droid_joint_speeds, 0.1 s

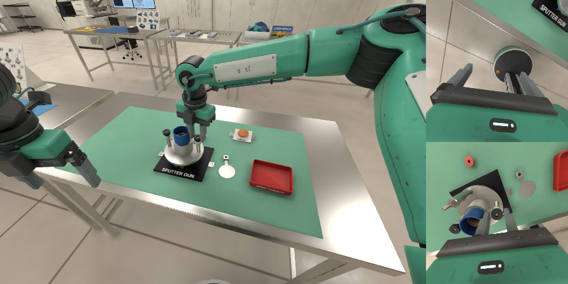R joints 115 10 -111 90 -64 75 101, 566 37 136, 0 1 -100, -49 -87 0, 32. L joints 106 72 -76 138 116 -105 70, 347 300 207, 0 0 -100, 0 -100 0, 110. Torso joints 547. Camera 138 0 502, 74 -2 -68, -3 -100 0

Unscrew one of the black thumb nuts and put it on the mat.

[0.00, -0.02, 0.00, -0.02, 0.01, 0.02, 0.03, 0.71, 0.00, 0.01, 0.00, 0.00, 0.00, 0.00, -0.01, 0.00, 0.000]
